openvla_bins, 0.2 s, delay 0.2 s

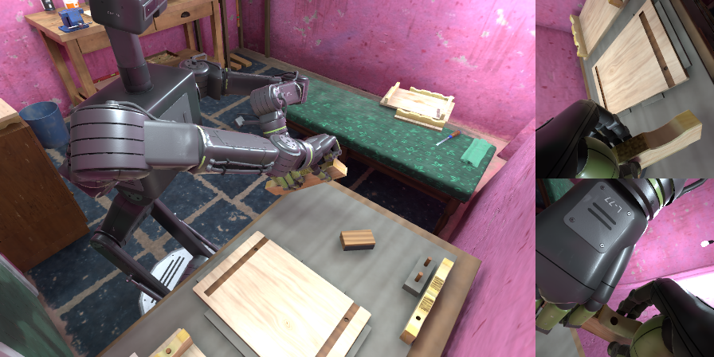R 151 -23 775, 59 54 61, 26 -83 49, 27, tips 15 24 125, 25 66 126, 6 66 125, -10 44 56, -22 42 51. L 65 3 853, 54 52 66, 23 -85 48, 20, tips 15 -27 124, 21 -61 126, 4 -62 125, -12 -62 122, -28 -61 109. Base. Camera 797, 1 -72 -69

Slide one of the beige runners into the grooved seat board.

115 134 101 128 128 128 153 128 129 129 127 124 129 128 125 128 128 128 131 128 128 130 128 127 128 128 128 128 14 128 128 128 128 128 128 128 128 128 128 128 128 128 127 129 128 128 128
